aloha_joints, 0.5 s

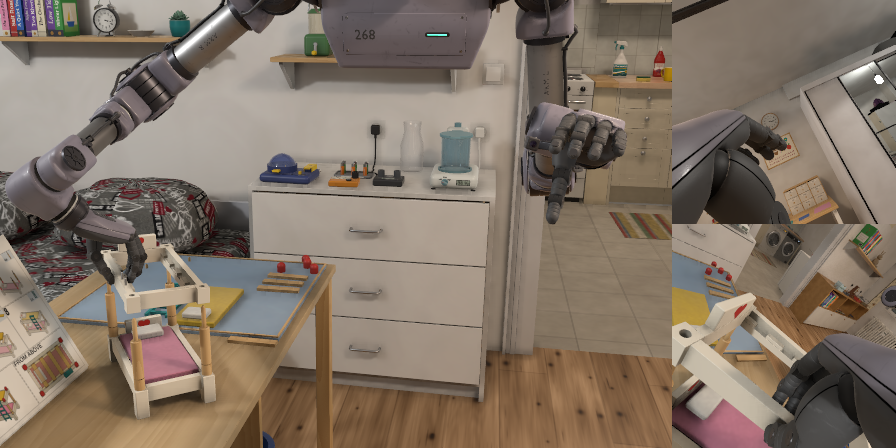R joints -14 54 93 87 -105 -129, 220 -484 217, -6 8 -99, -66 74 11, 16, tips 16 31 124, 22 62 125, 5 61 125, -12 56 122, -30 57 109. L joints -17 7 136 22 -26 -4, 476 232 478, 80 -27 -54, -56 -1 -83, 96, tips 15 12 123, 26 -105 124, 5 -106 125, -16 -106 122, -40 -102 103. Torso joints 659. Base. Camera 1364 142 679, -94 -19 -28, -20 98 0
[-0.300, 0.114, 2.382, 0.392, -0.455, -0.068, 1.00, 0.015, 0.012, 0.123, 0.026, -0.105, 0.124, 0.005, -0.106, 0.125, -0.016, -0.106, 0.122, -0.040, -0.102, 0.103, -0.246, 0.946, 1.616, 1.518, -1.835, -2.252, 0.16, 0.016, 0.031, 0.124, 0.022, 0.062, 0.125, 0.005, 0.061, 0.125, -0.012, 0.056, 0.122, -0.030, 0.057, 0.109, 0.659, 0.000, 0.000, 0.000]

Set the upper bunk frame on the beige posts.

[-0.300, 0.114, 2.382, 0.392, -0.456, -0.067, 1.00, 0.015, 0.012, 0.123, 0.026, -0.105, 0.124, 0.005, -0.106, 0.125, -0.016, -0.106, 0.122, -0.040, -0.102, 0.103, -0.197, 0.893, 1.536, 1.487, -1.887, -2.307, 0.01, 0.020, 0.065, 0.109, 0.020, 0.040, 0.116, 0.005, 0.048, 0.119, -0.012, 0.053, 0.120, -0.031, 0.057, 0.109, 0.659, 0.000, 0.000, 0.000]
